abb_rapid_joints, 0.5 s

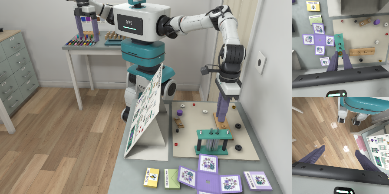R joints 128 34 -92 107 -54 99 -105, 355 -117 1167, 0 0 -100, 0 100 0, 128. L joints -22 112 -2 60 -58 80 -80, 364 687 1002, 0 0 -100, -77 -64 0, 18. Torso joints 379. Base. Camera 1054 912 1539, -63 -56 -55, -65 76 -3
T_ROB_R: MoveAbsJ [127.7,34.0,-92.0,106.7,-54.3,98.8,-105.0], vmax, fine, tool0;
T_ROB_R: g_MoveTo 128.0;
T_ROB_L: MoveAbsJ [-22.1,112.4,-2.4,59.8,-58.3,79.7,-79.7], vmax, fine, tool0;
T_ROB_L: g_MoveTo 17.6;
Set_torso [378.9];
Set_base [0.0,0.0,0.0];

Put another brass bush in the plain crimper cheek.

T_ROB_L: MoveAbsJ [-25.6,110.5,-1.8,61.0,-58.8,75.6,-79.2], vmax, fine, tool0;
T_ROB_L: g_MoveTo 9.9;
